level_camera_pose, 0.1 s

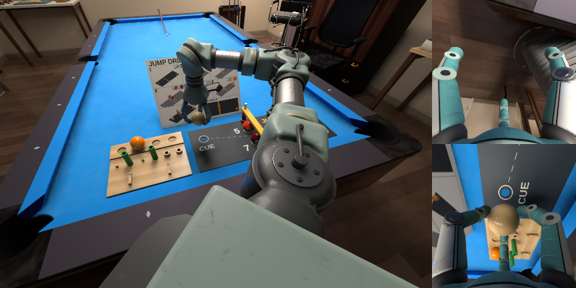R -71 431 541, 0 100 1, -16 0 -99, 52, tips 0 -34 147, 29 17 146, -29 17 146. L -442 329 -103, 0 100 0, 50 0 87, 142, tips 0 82 147, 71 -41 147, -71 -41 147. Base. Head -60 47. Camera 555, 0 73 68, 100 0 0
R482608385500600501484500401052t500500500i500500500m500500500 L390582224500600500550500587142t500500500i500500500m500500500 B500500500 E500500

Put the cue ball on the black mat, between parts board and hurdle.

R486612386500600500480500402037t500511497i487493496m513492495
